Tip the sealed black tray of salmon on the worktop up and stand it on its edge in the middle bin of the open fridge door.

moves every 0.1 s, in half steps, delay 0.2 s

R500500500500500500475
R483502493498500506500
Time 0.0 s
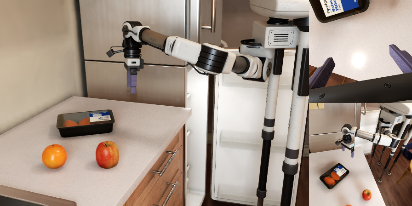C519 R476601585495600492480507598110e546560532

R458506485498500514500
R424508475498500527500
R396510464497500537500
R379510457495500544500
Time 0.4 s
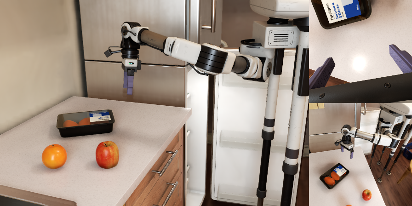C519 R468602582486599491479506598100e545561532

R373510456492498546500
R373508456492500546500
R373506456494500546500
R374506454494500546500
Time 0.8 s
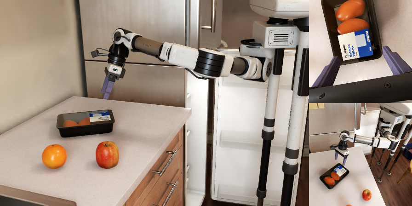C519 R444604573458590486477504597085e543564533

R374506454494500548500
R389504460493502544500
R410502467495502536500
R443500481497500524500
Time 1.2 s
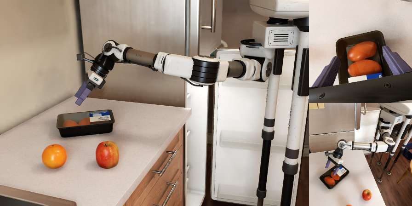C519 R420606564433573483476501597085e539572535

R474500490
hold
hold
hold
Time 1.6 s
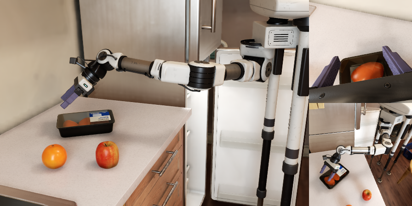C519 R412606561426565482476500597085e537574536

R482520497501502498500
R464542493501504496500
R447566490502502494500
R441574488502500492500
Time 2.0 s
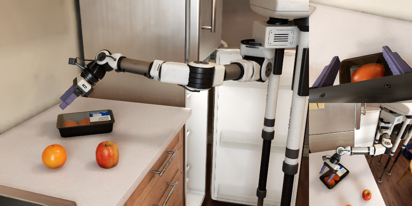C519 R409609560427566483478500597085e535576538

R443570489502500494500
R453558490500500494500
R467542492
R480526496501500498500
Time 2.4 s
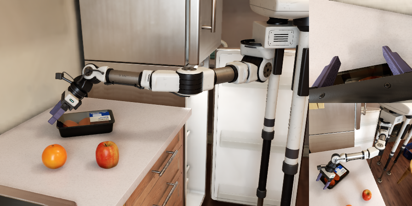C519 R398623558430570484478500597085e527583548

R502514501
R519502506500502500500
R537498522500510500500
R549498538500520500500
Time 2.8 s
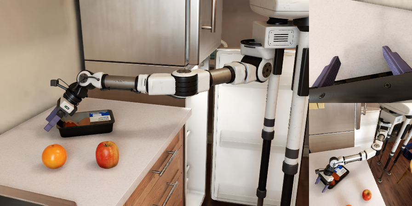C519 R397627558431570484478500598085e526585549

R567502556500530500500
R579502563500536500500
R591502565501540498500
R597502559501542498500
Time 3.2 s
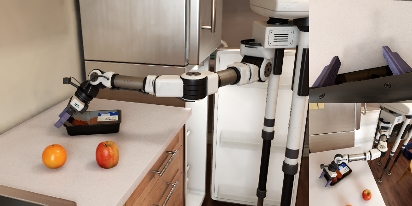C519 R410626568429570497496500600085e535585537

R601502551500544500500
R606502544500544500500
R608502537501544498500
R608502530501542498500
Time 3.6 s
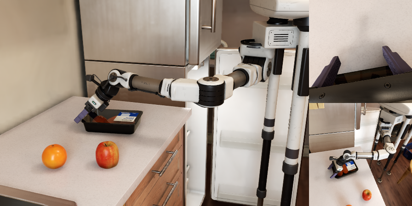C519 R430626579431570517525501597085e549587525

R609506520501542498500
R602506514501538498500
R584506504499532498500
R562506502499524498500
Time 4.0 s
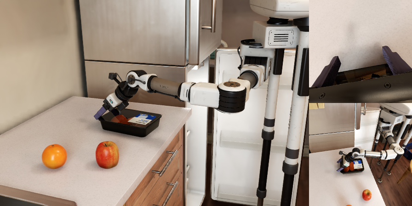C519 R451626583438570536550500586085e564589517

R534506498501514498500
hold
R502506499
hold
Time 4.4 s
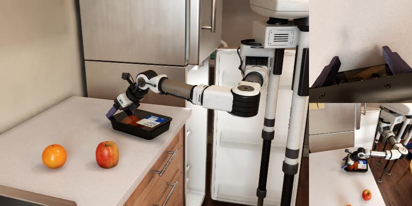C519 R459626584443570542560501580085e570591514

hold
R520510498501508498500
R543512496499516498500
R572512488499526498500
R589512483499532498500
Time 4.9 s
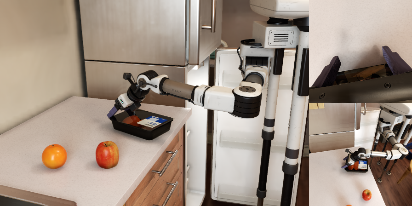C519 R463626584445570545564501577085e573592513

R588512478501532498500
R575512479501530496500
R553512483501522496500
R535510488499514498500
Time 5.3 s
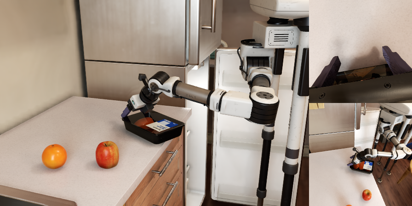C519 R479626581455570556578501562085e586597511

R516500494499506498500
R502482501
R498458501
R504438499498502499490
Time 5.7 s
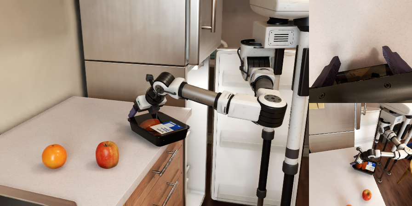C519 R484625580460571558582500557085e589597510

R521436506494506498500
R538440520490512497500
R561430535485520495500
R577414542478526496500
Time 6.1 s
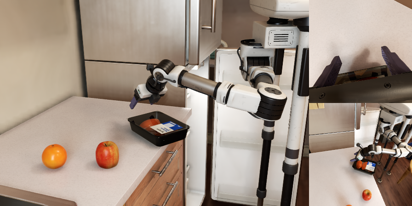C519 R487613581463573557584501554075e588589510

R589404545473530498500
R591404544473530500500
R593406538474532505500
R597406531475534507500
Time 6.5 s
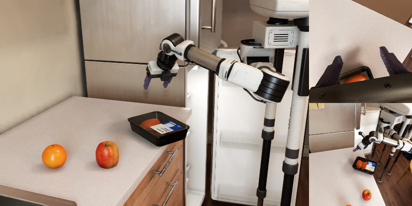C519 R504595590474583550593507537075e589573510

R599408524473538513500
R600410515473540519500
R595418504476540524500
R588428491479540529500
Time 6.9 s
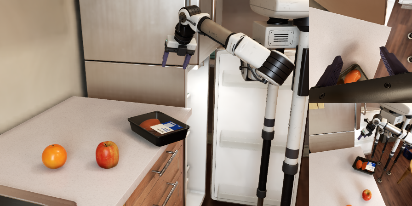C519 R523576595477589539597520510075e592562512

R577440481482540532500
R566452474485538537500
R552464466488536540500
R542474458492536541500
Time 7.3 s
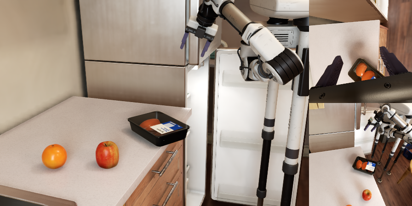C519 R539564592467588534589541481075e599565511

R528486454493534544500
R517496451497530545500
R505508447501526546500e511634503
R498516445503524547500
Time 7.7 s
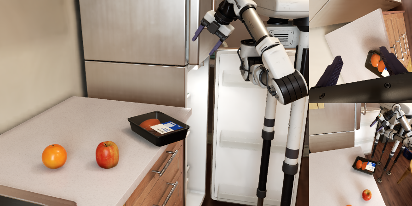C519 R546560584450577540566564460075e602584509

R490528445505518547500
R483536445505514545500
R480544448506508542500
R478550449507504540500
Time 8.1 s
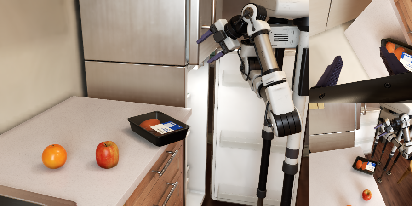C519 R544565573434556550535582455075e602615514

R477558451508498536500
R477566451509492532500
R478572449511488526500
R480576450512484522500
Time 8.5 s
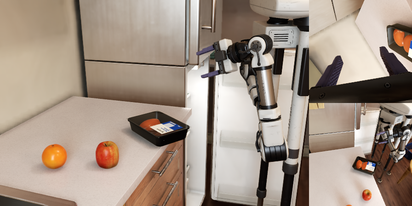C519 R540576563422534552513591460075e601645532

R485582452515478519500
R494588452516474517500
R503594449517468513500
R510602445519464508500
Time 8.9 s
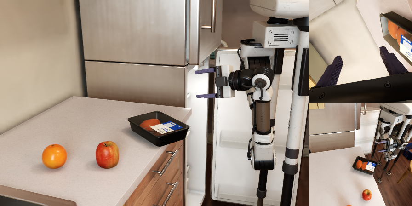C519 R537592553411516543503595470075e602666560

R519612445522464504500
R523620451524468503500
R516614469526480504500
R500598487524492503500
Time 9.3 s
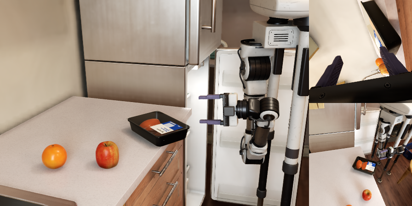C519 R540614542403506523503599485075e601674593

R475568499518506501500
R460540501512514502500
R468518501
hold
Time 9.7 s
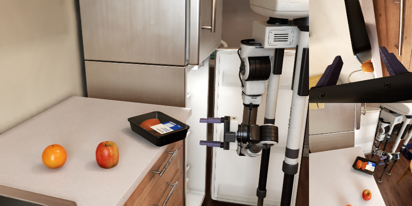C519 R537629541403501524501600499075e600674604

R500500500501500498500
R500498500
hold
hold
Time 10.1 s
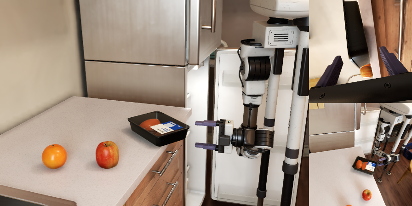C519 R535630541403501526501600500075e600674603

R487498502499500502500
R473496506499502502500
R455496510
R446494513500502500495
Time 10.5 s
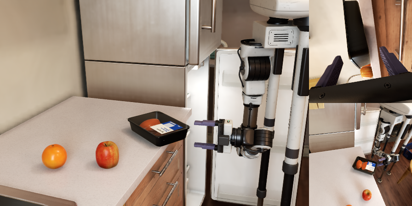C519 R533629541404500526500600500075e599674603

R442496514
R443496516
R450498512
R461500511499500502495
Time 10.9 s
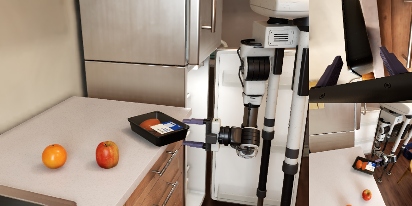C519 R521628544404500527500600500070e599674603

R475502507e493502504
R484500506500500500495
hold
R498500501500500500496
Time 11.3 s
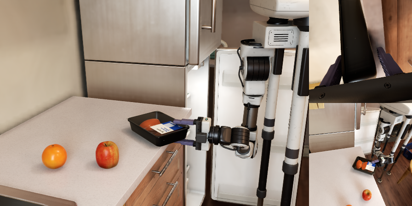C519 R515628545404500527500600500060e598675603

hold
R500500500500500500495
hold
R500500500500500500495
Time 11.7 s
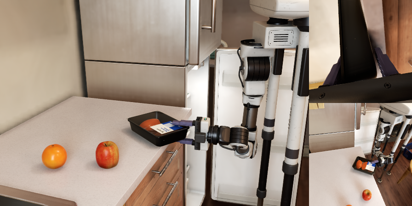C519 R515628546404500527500600500051e598675603

hold
R500500500500500500495
hold
hold
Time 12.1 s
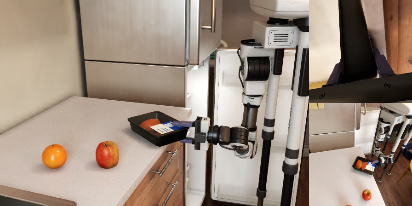C519 R515628545404500527499600500048e598675603

hold
R500490500
R500480500
R500464500
R500456500
R500456500503500505500
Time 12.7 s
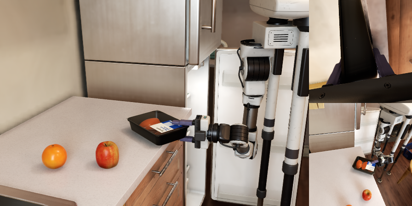C519 R515625545404502527501600499048e598675600

R500462500
R501476502
hold
hold
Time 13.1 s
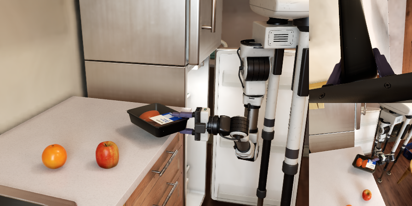C519 R515618546404501527501600500048e598675595

hold
R509474513495510503500
R519448529487522502500
R532418547477532499500
R541404558472538496500
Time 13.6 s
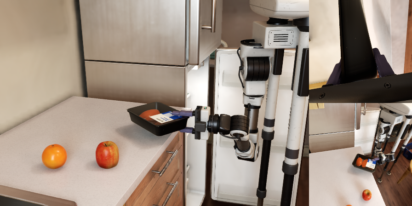C519 R516616547405502532501600497048e598674589

R546396570468542495500e499452345
R548400575469542493500
R550408578470538489500
R549416581471534485500
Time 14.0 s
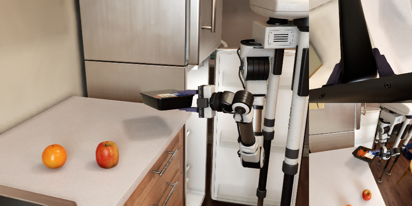C519 R524598560418516555502597476048e597666560

R546428583472530481500
R543440586475526478500
R536456588475522472500
R530470586475518465500
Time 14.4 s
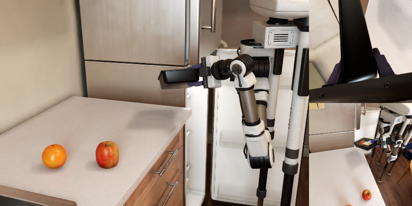C519 R534583576436539566507589455048e593644532

R523488582472514460500
R523504578473510458500
R526522575471510458500e445372467
R532532568471510456500
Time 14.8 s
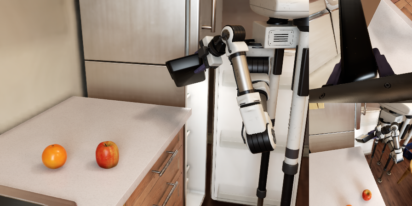C519 R540579593458566562523574436048e582615516

R538536562476510455500
R541538558483512453500
R541542552488514450500
R541548544488514448500
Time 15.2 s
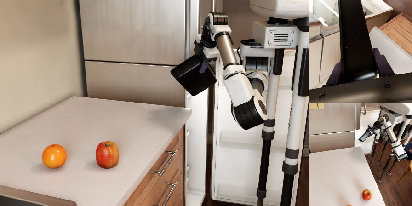C519 R546586606487586549538550422048e570596515

R542556534489512447500
R546566528489510447500e465524521
R549574525493508446500e479548521
R549582523495508446500e490568520
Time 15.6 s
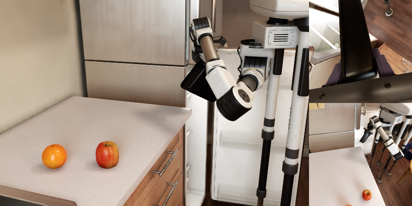C519 R555597615524588540544527415048e560596519

R546588526500506450500e504588520
R542592534505506456500e515598521
R545592545509504463500e519598527
R550590555510506466500e517594532
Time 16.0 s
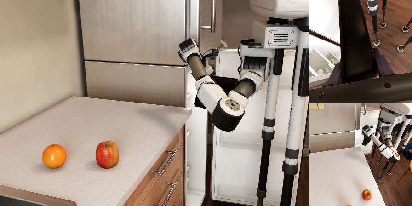C519 R564614620556575536546508412048e560612524

R561584567511508470500
R571580576512510474500
R580576581513510483500
R586572582514508488500
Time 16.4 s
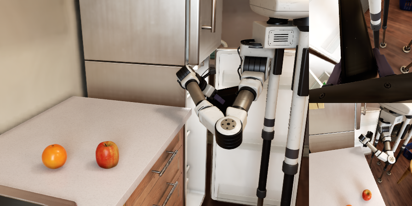C519 R575633632572558538543504410048e562630531

R593566580516506490500
R596564577515506492500
R595562579515508498500e503560559
R589562585518512503500e495564578
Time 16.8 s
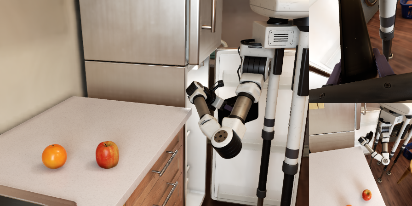C519 R593648649578549539539509409048e563642541

R576558594518520510500e485568606
R562554598519528514500e480568630
R545546599520532516500e489564641
R535540598522532517500e505556637
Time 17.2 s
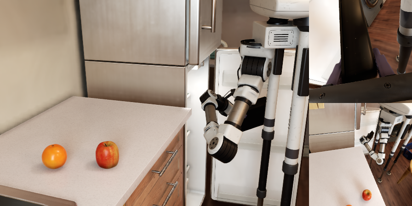C519 R610661666580549535529521406048e560655562

R528532594523530515500e520546627
R527530592524528511500e530538616
R524528587522524509500e535530600
R524528580519522506500
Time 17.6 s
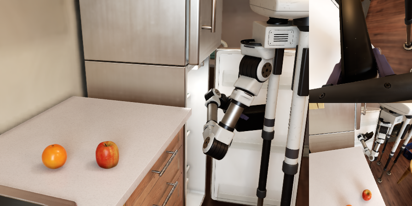C519 R618669685580555524504536407048e563665588

R524526572518518503500
R525526568516516501500
R524526566515514500500
R524528566511514499500
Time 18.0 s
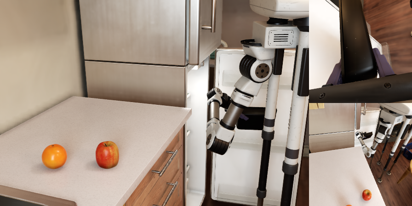C519 R623676700580557519488547412048e567668605

R519528560507510498500
R519524554504508499500
R515524548
R513522541500504500500
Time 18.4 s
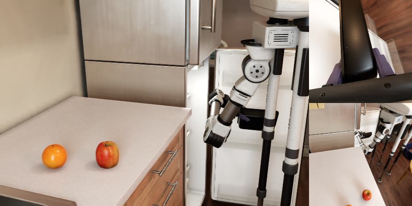C519 R629682712581556515479551417048e564665618

R505514526
R498500514
hold
hold
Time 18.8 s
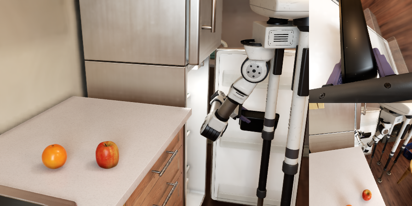C519 R632687719581558512476550417048e563662624

R498496499502500494500
hold
hold
hold
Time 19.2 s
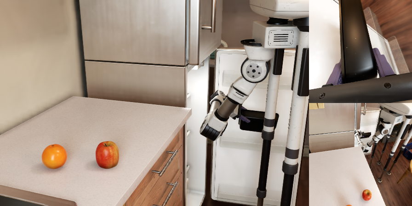C519 R631687719581557513477551417048e563662624

R506508500497498495500e513506500
R512524502493498494500e516508501
R511542503491500495500e516504511
R505554510488500498500
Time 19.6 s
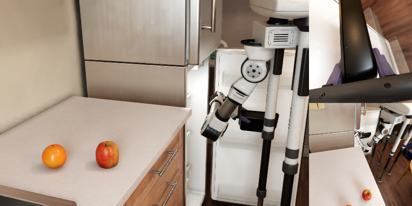C519 R633689719582556512479550416048e565663624

R504560516485500502500
R505562518484500504500
R506558521484500504500
R504550520485500502500
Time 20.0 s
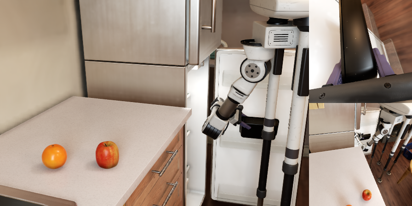C519 R634701722581558506477541412048e565661631

R504540516485500500500
R501532511487500500500
R500522506491500502500
R501514504494500500500
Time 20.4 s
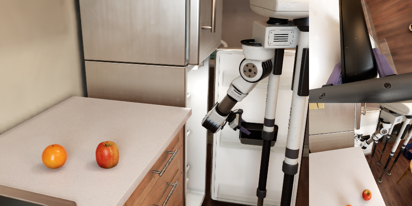C519 R635711725580560500477531408048e567658639

R501506502
hold
hold
hold
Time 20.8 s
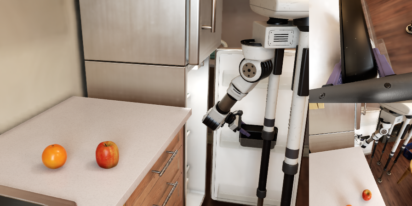C519 R635713726580560498476528407048e568657641

R500500500501500502527
hold
hold
hold
hold
